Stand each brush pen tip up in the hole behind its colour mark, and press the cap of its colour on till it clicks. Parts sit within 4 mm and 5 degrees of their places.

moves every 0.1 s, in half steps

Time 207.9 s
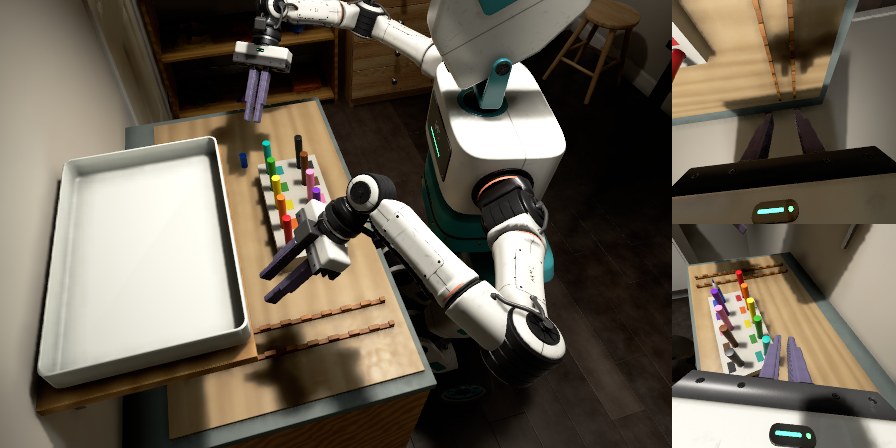C550 R448683484482570431403500525023e520663567 L468684366434573482526500403039e560647321

R442546568516500497500
R458572548516500497500
R474592528516502497500
R487598515516502499500
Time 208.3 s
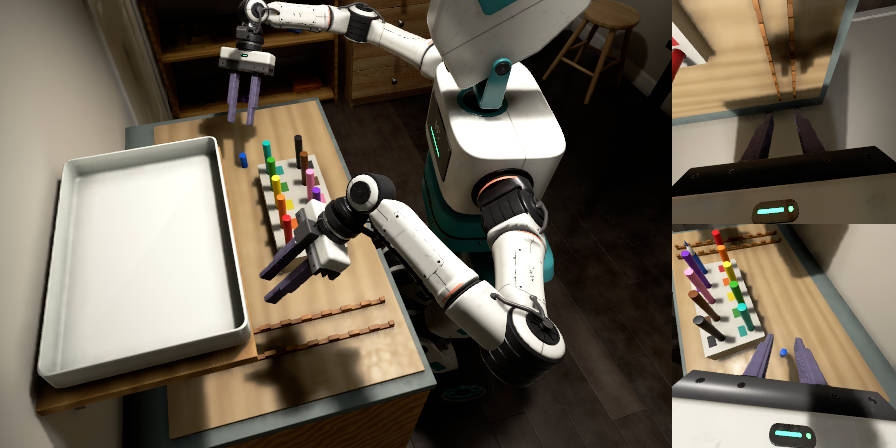C550 R438697495485578439403501525039e516665563 L468684366434573482526500403039e560647321

R493590507514500499500
R494570501e496516496
R496548496504500500500e498506498
R500524498e498504498
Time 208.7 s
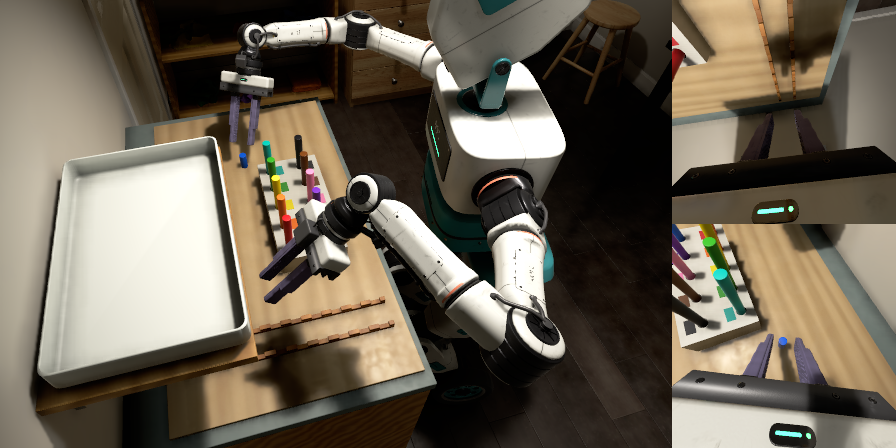C550 R437713496485582444403500525039e516668562 L468684366434573482526500403039e560647321

hold
R500500500
hold
R500502500
R499518494
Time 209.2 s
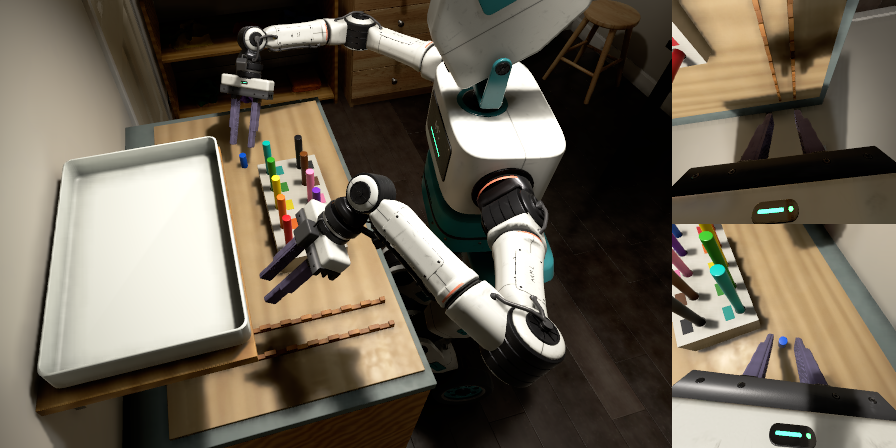C550 R437714496485582445403500525039e516669562 L468684366434573482526500403039e560647321

R497538488500502500500
R497546486
R497542488
R497532490
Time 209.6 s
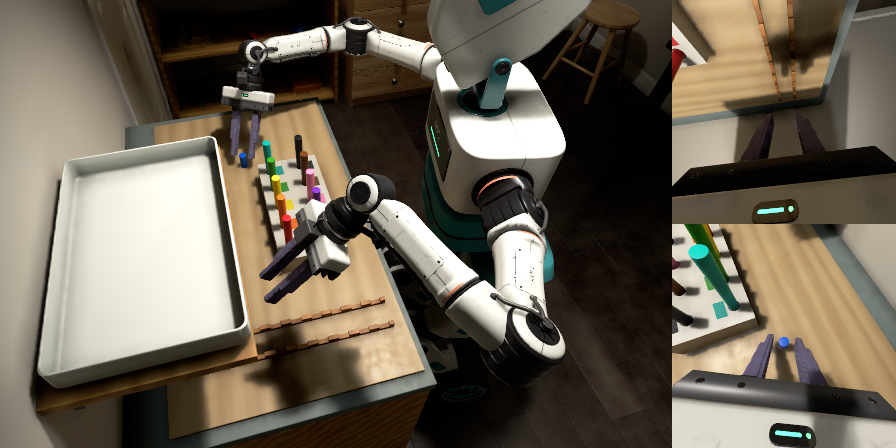C550 R436722493485582445403500526039e515673561 L468684366434573482526500403039e560647321

R499522494
R500510498
hold
R500500500
R500500500500500500461
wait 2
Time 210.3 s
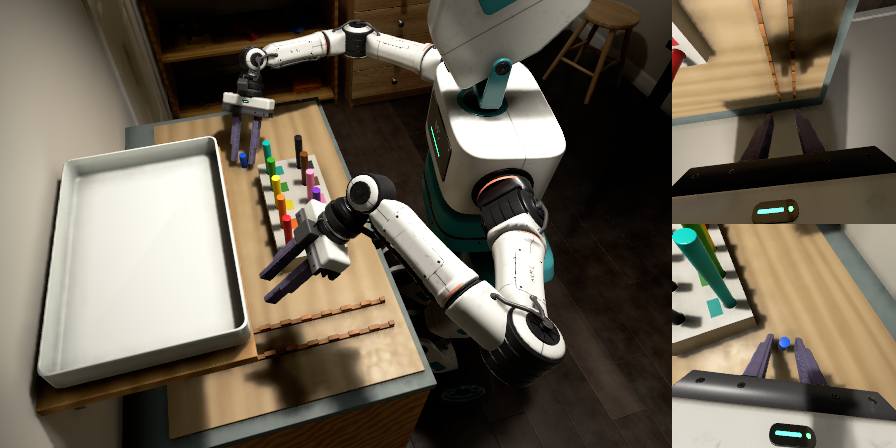C550 R436725492485582445403500526039e515674561 L468684366434573482526500403039e560647321

R500500498
hold
hold
hold
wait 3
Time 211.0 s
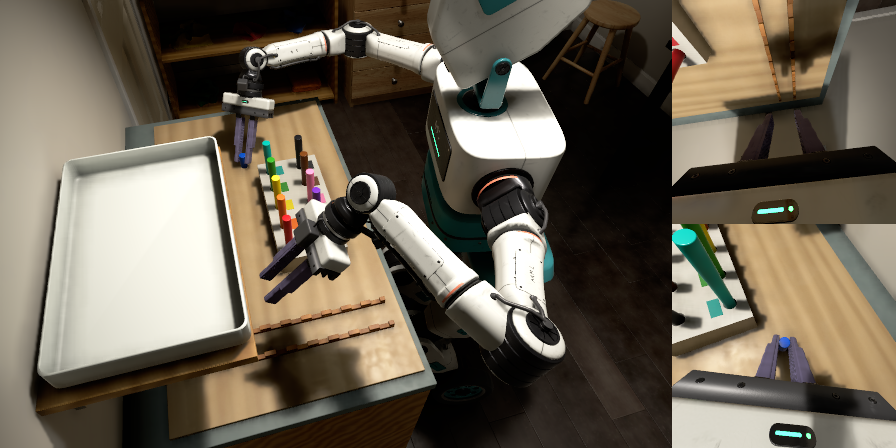C550 R436725492485582445403500526018e515674561 L468684366434573482526500403039e560647321

R500486500
R500466500
R502440498
R505422493
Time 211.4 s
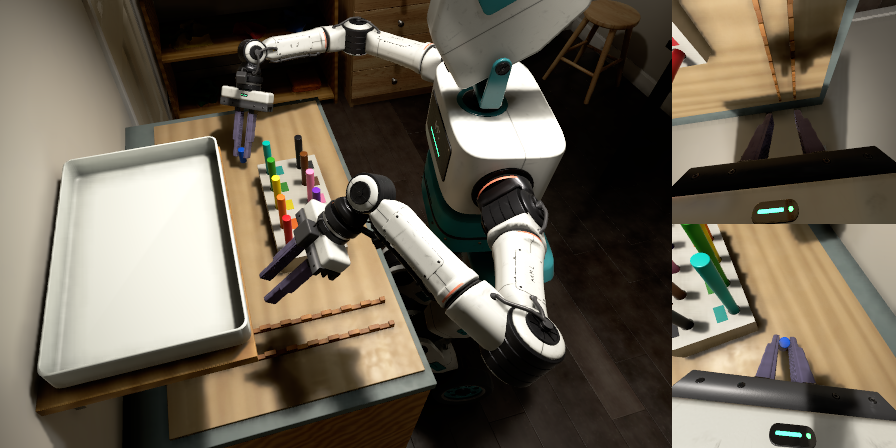C550 R436718492485582445403499526018e515671561 L468684366434573482526500403039e560647321

R511406487
R516400478
R523402468
R532412457
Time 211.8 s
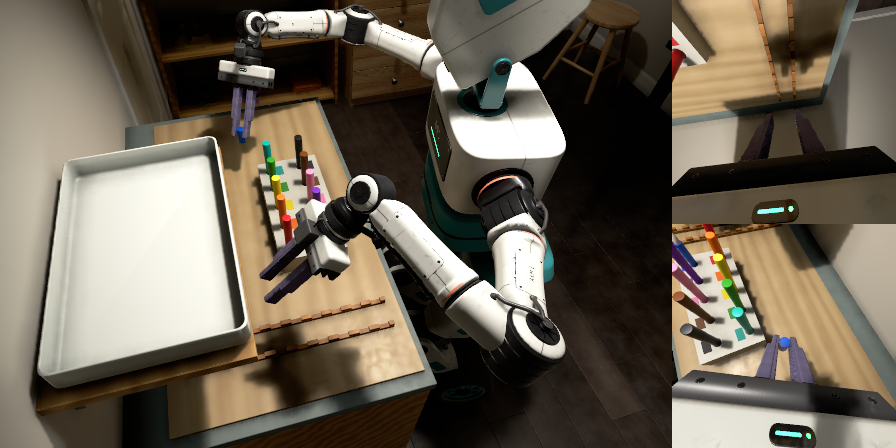C550 R440697487485582445403499526018e514662559 L468684366434573482526500403039e560647321

R547430443e499464494
R558450428e502470496
R563468420e497478490
R565478416e495482486
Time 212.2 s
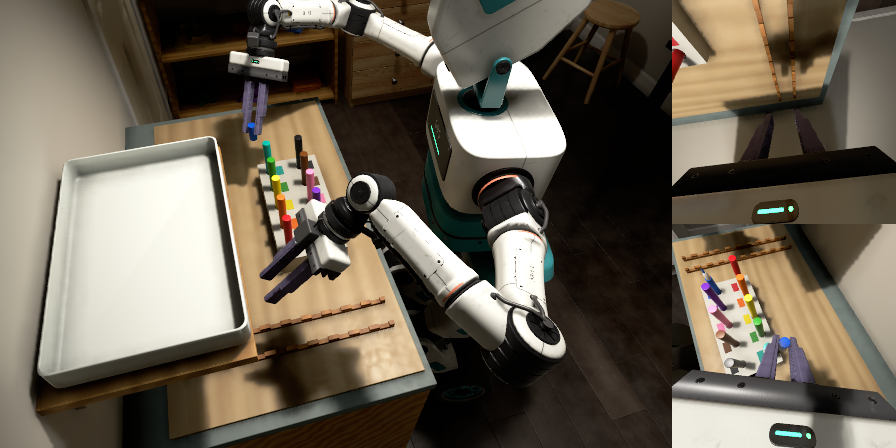C550 R451685472484582445404499526018e513656557 L468684366434573482526500403039e560647321

R567486416
R567492416
R567496416
R567500416
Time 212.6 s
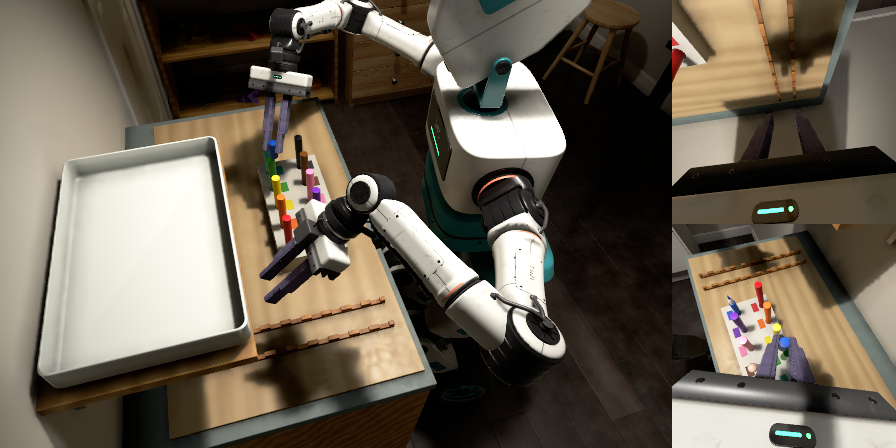C550 R466683453485582445403499526018e511652552 L468684366434573482526500403039e560647321

R567500416
R567498416
R567500416
R567500416e487472443
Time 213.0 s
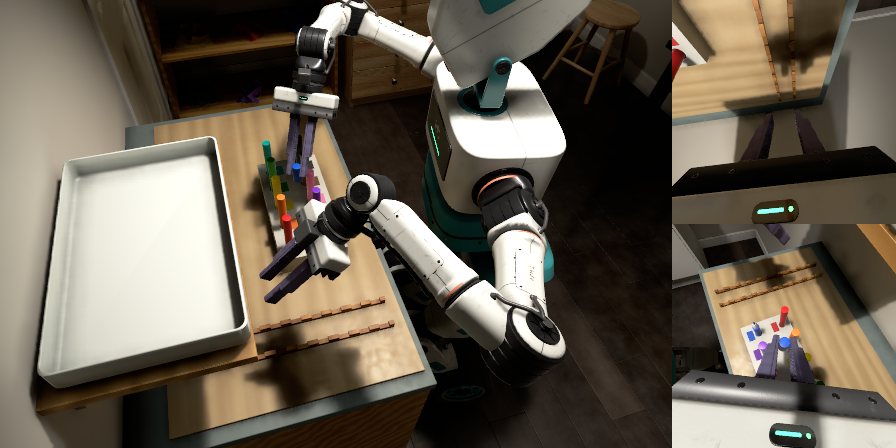C550 R480683434485582445403499526018e507648542 L468684366434573482526500403039e560647321

R563502422e491470443
R556506431
R536518453
R518528476
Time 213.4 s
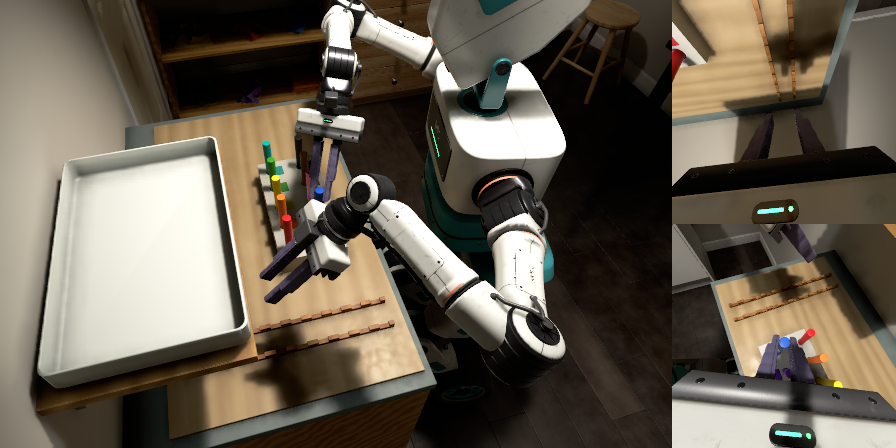C550 R491685419485582445403499526018e505643531 L468684366434573482526500403039e560647321

R507520491
hold
hold
R500516502
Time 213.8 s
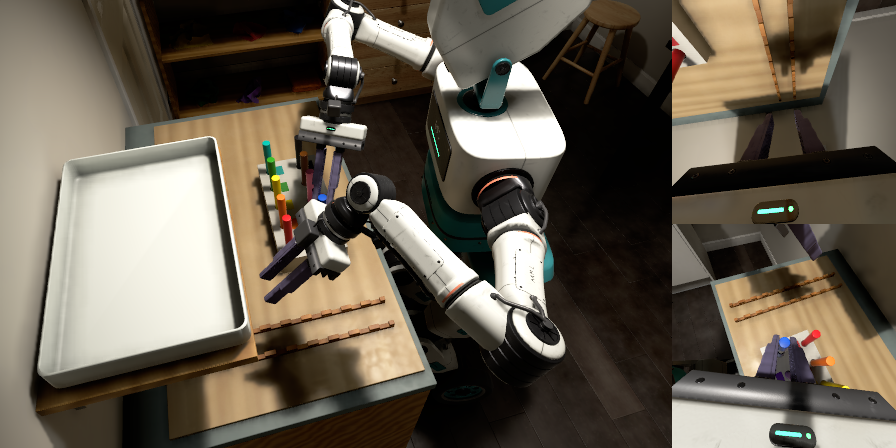C550 R492688418485582445403500526018e504644530 L468684366434573482526500403039e560647321

R502530502
R502538502
R500536502
R500532500
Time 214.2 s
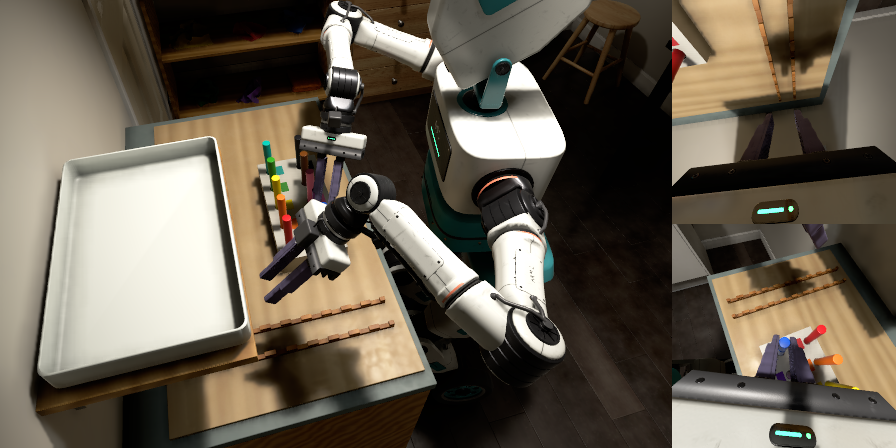C550 R493695419485582445403500526018e503647531 L468684366434573482526500403039e560647321

R500526500
R500522500
R500520500
R500526502502500498500
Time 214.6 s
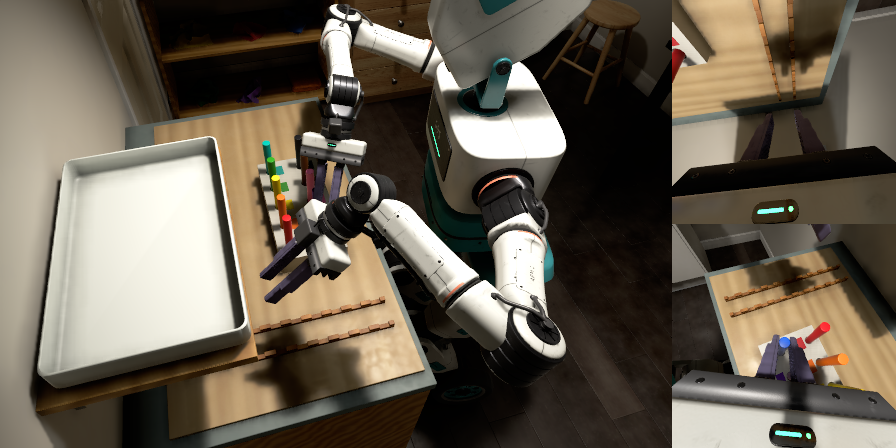C550 R493698418484581444403499526018e503649531 L469684366434573482526500403039e560647321

R500532502
R500534502
R500530504
R502514504
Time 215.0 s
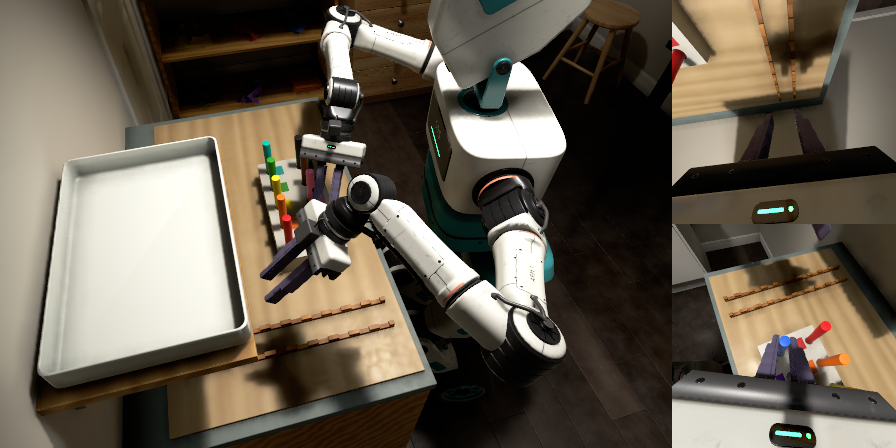C550 R492699418484580443403500526018e503650532 L469684366434573482526500403039e560647321

R502504502506500497521
R500500500
R500500500
R500498500500500500500
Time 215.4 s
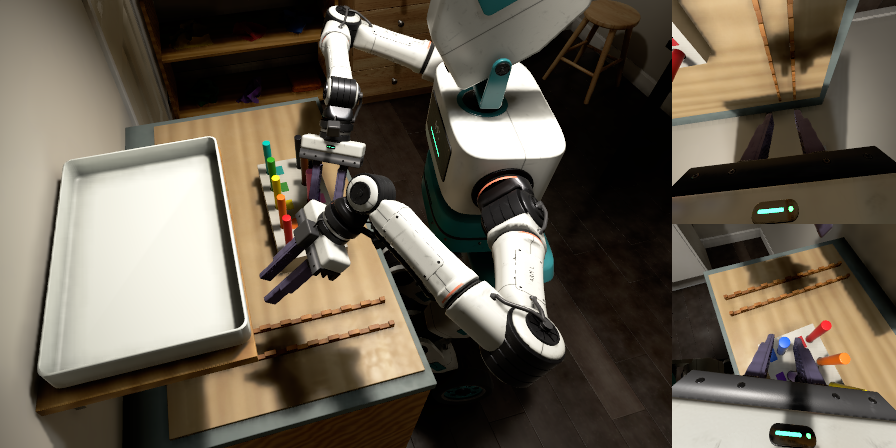C550 R492700418485582445403500526039e503650531 L468684366434573482526500403039e560647321

hold
R500500500
hold
hold
R500474500
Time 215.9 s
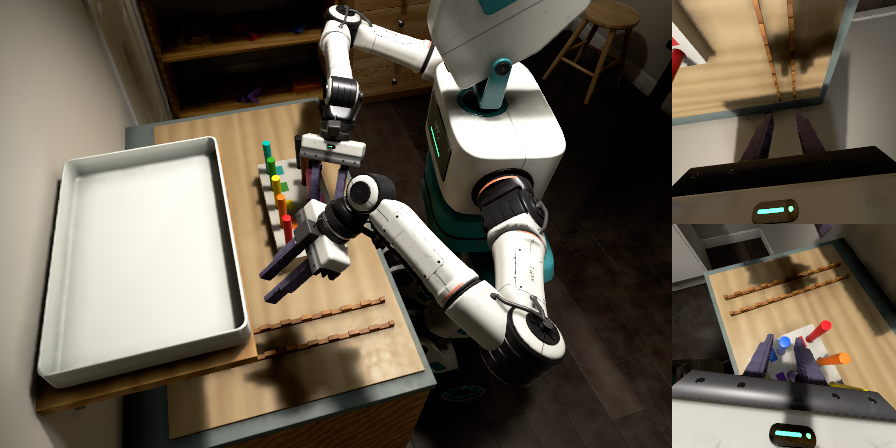C550 R492699419485582445403500526039e503650531 L468684366434573482526500403039e560647321

R500452498
R500452496
R499466494
R500480496
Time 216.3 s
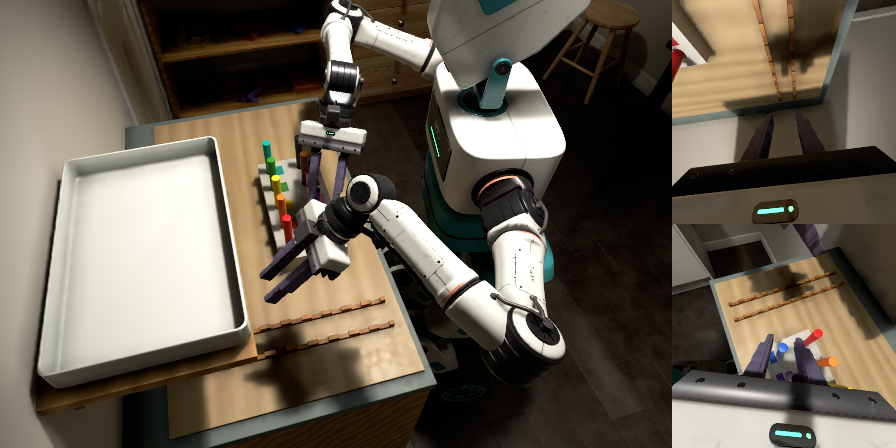C550 R492690418485582445403500526039e504646530 L468684366434573482526500403039e560647321

hold
hold
R498500500500500500461
hold
hold
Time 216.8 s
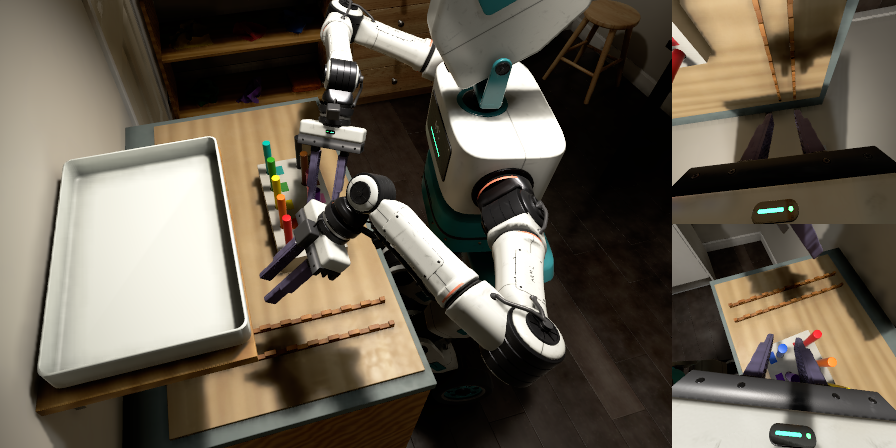C550 R492689418485582445403500526039e504645529 L468684366434573482526500403039e560647321

hold
hold
hold
R500502500e502494502
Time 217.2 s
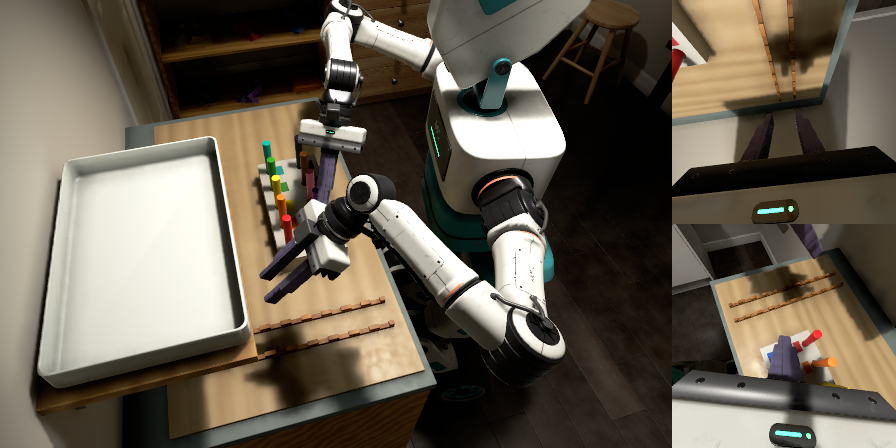C550 R492689418485582445403500526000e504645529 L468684366434573482526500403039e560647321

R500508500
R502516500
R500522500
R500522500
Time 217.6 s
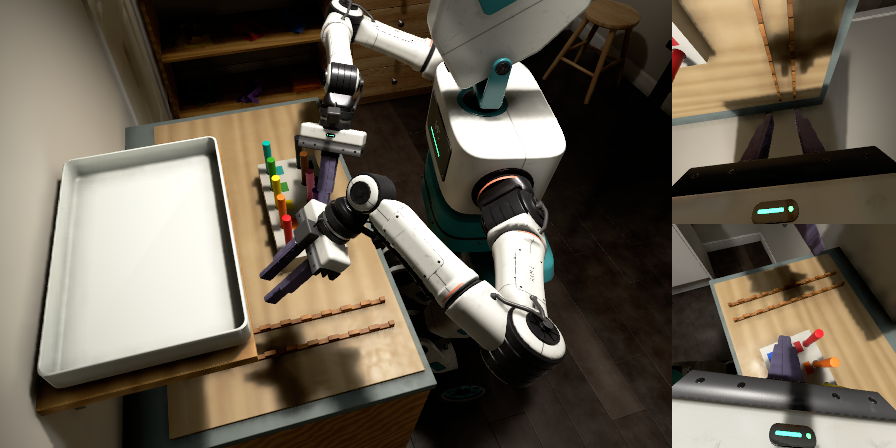C550 R492691417485581444403500526000e504645530 L468684366434573482526500403039e560647321

R500530502
R500538504
hold
R501538506
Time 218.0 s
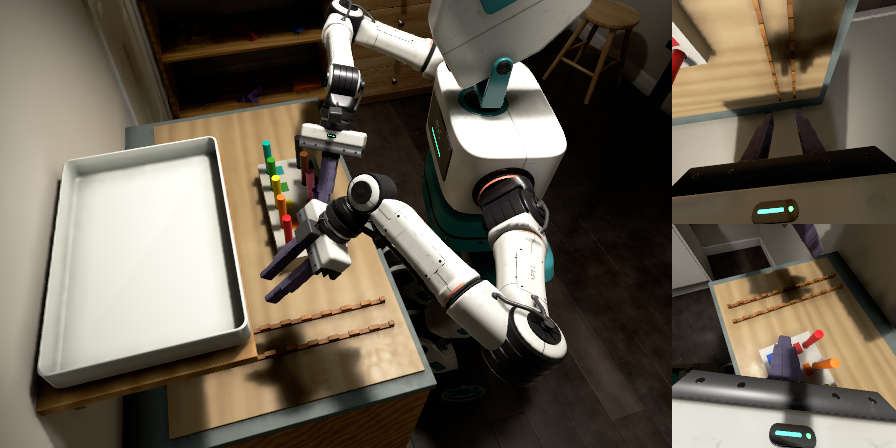C550 R492691417484580442403499526000e504646531 L469684366434573482526500403039e560647321

hold
hold
R502518504
R502502504
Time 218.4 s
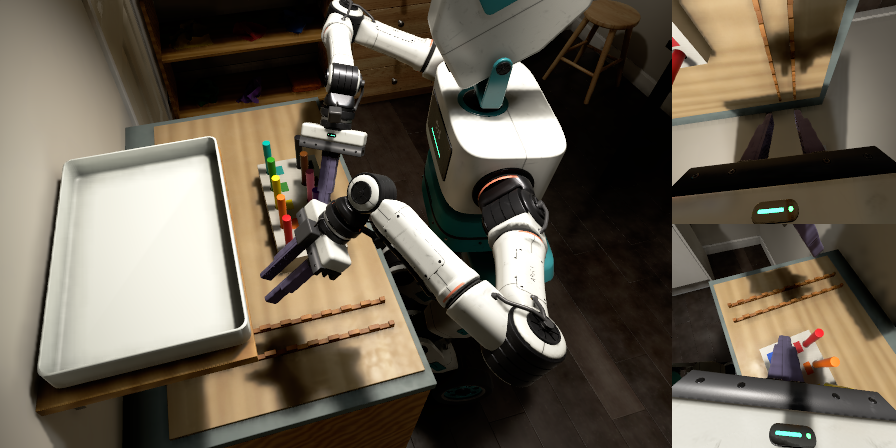C550 R492691418485581443403500526000e504646531 L469684366434573482526500403039e560647321

R500488500
R500474500
R501456506
R503444510500500500539
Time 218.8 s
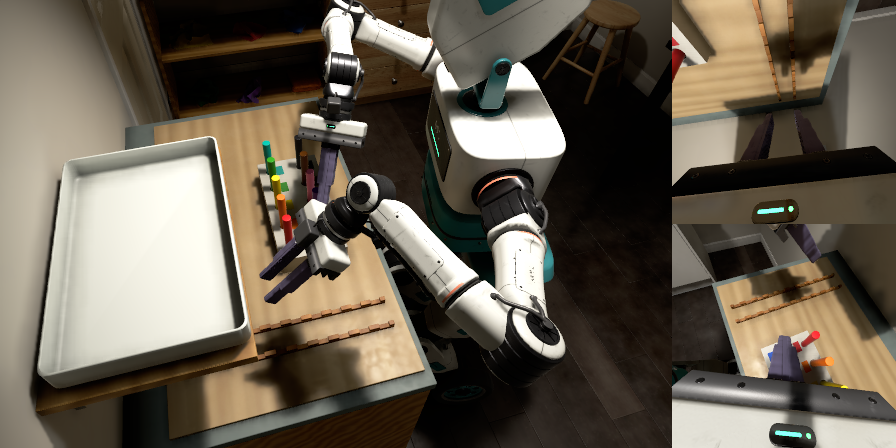C550 R492686418485582444403500526000e504643530 L468684366434573482526500403039e560647321

R503434516
R504430520
R504432520
R504438520
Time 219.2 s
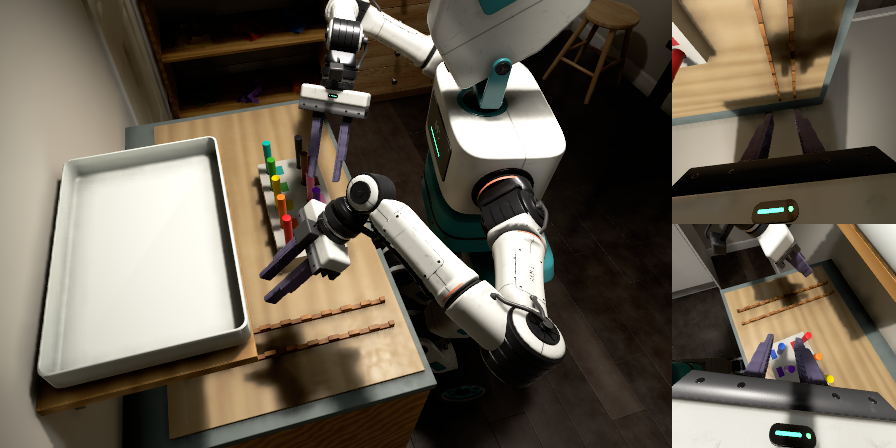C550 R494670423485582444403500526039e507638532 L468684366434573482526500403039e560647321

R503452516
R503468512
R503484506
hold
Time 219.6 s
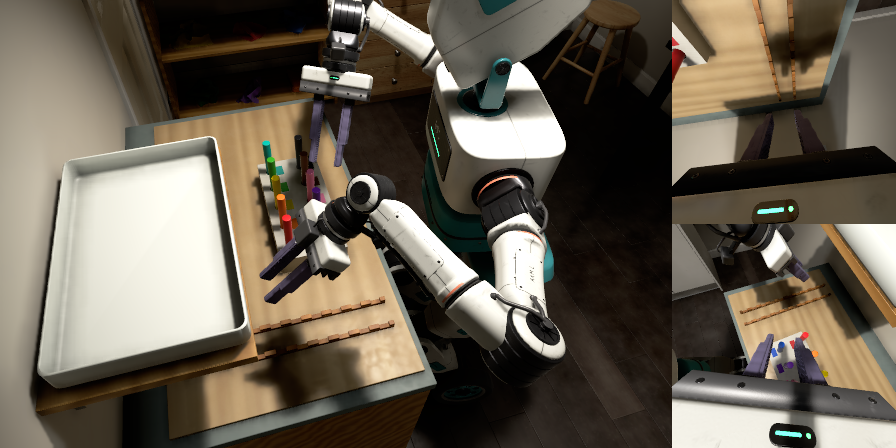C550 R494663425485582444403500526039e509635532 L468684366434573482526500403039e560647321

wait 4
R498502498
hold
hold
hold
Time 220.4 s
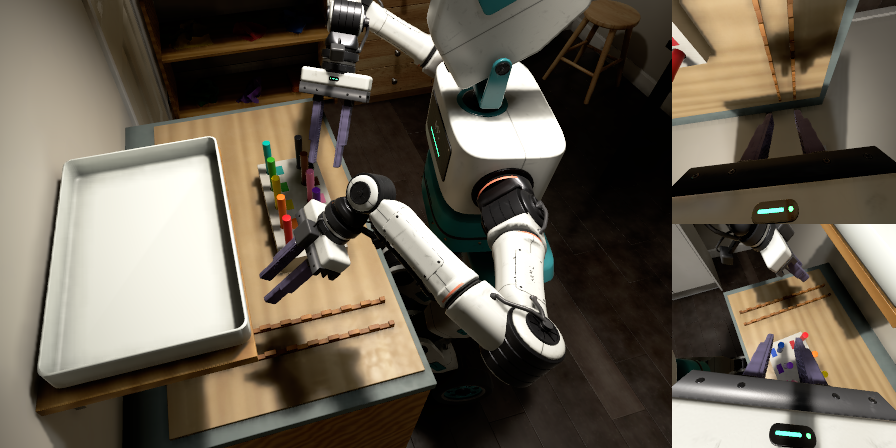C550 R494664424485582444403500526039e509635532 L468684366434573482526500403039e560647321

hold
hold
hold
hold
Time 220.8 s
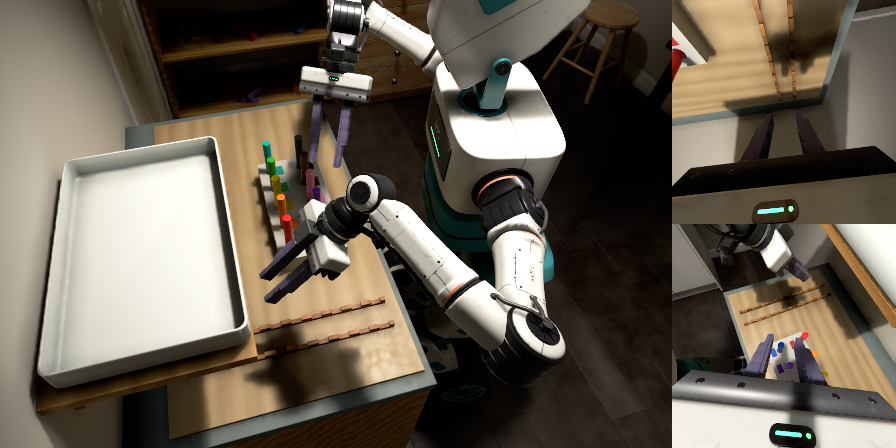C550 R494664424485582444403500526039e509635532 L468684366434573482526500403039e560647321

hold
hold
hold
hold
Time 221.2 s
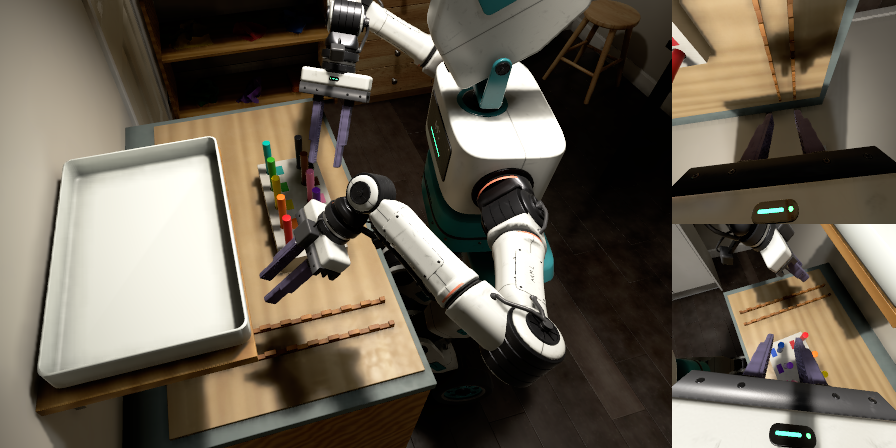C550 R494664424485582444403500526039e509635532 L468684366434573482526500403039e560647321

done
